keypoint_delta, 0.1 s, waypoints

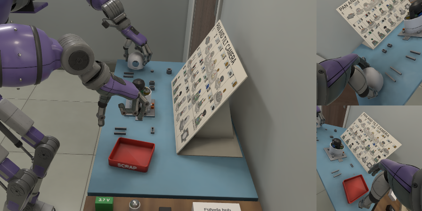R -67 481 667, 0 100 0, 91 0 42, 84, tips 16 -3 124, 24 96 125, 6 96 125, -10 40 66. L -59 593 1232, 0 100 -1, -96 0 27, 61, tips 15 -9 124, 24 -85 125, 6 -86 125, -10 -41 57. Base. Camera 633, 3 55 83, 100 -6 0

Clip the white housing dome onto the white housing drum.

R500500501496499497503499503t500499500i500500500m500500500r500500500 L503462461520501511483501493t502470495i499516499m500515497r500498498 B500500500
